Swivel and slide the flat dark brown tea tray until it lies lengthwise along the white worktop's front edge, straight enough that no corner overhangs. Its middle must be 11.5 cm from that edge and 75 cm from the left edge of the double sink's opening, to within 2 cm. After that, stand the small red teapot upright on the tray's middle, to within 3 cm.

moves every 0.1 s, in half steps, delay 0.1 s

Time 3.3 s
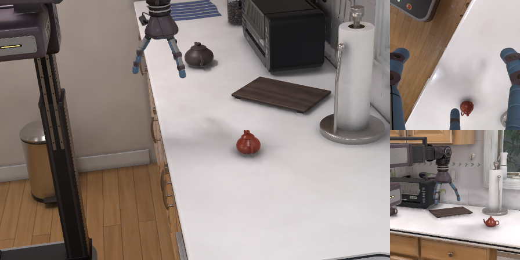C526 R470659678500600500599500515142t500418647i571541647m429541647e445598681

hold
R500504500
R500514500e500514500
R500530500e500530500
R500548500e500544500
R500564500e500556500
R500574500e500560500
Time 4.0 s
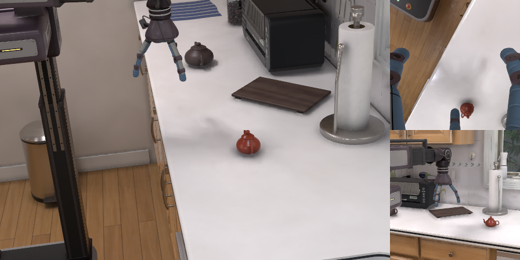C526 R470664678500600500599500515142t500418647i571541647m429541647e445604681

R500576500e500562500
R500576500e500562500
R500574500e500562500
R500574500e500562500
R500576500e500562500
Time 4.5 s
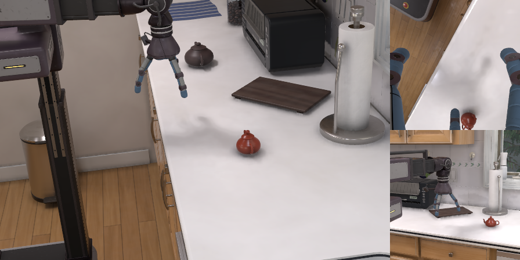C526 R470678678500600500599500515142t500418647i571541647m429541647e445616681

R500574500e500562500
R500576500e500562500
R498570499e500562500
R498560499e500560500
R498542499e500542500
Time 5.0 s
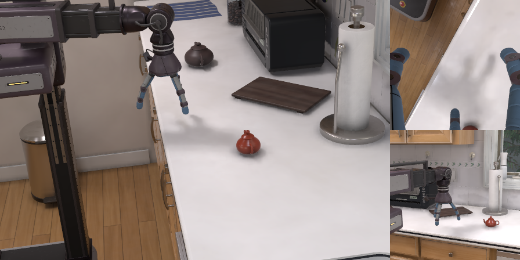C526 R470689678500600500599500515142t500418647i571541647m429541647e445629681

hold
hold
R500500500
hold
hold
R525500514505502497500t500503500i497499500m503499500
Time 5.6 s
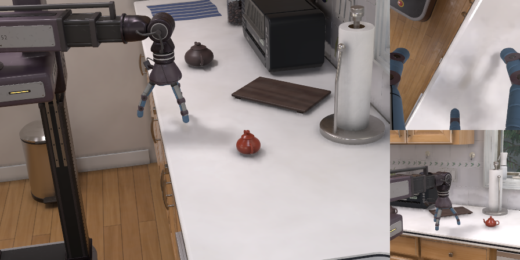C526 R470693678500600500599500515142t500418647i571541647m429541647e445631681

R552500530507504496500t500509500i493496500m507496500
R585498550512506493500t500512500i490494500m510494500
R608498563517506491500t500510500i491494500m509494500
R622496574520508489500t500507500i491495500m509495500
R630494576520508487500t500506500i491495500m509495500
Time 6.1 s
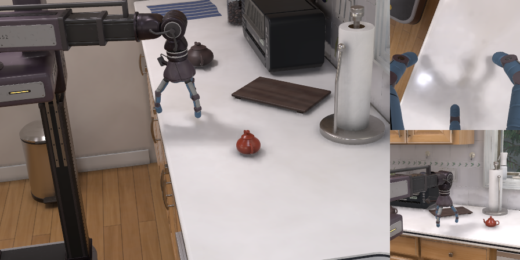C526 R488693689506599509599493510116t500433647i557533647m443533647e458631684

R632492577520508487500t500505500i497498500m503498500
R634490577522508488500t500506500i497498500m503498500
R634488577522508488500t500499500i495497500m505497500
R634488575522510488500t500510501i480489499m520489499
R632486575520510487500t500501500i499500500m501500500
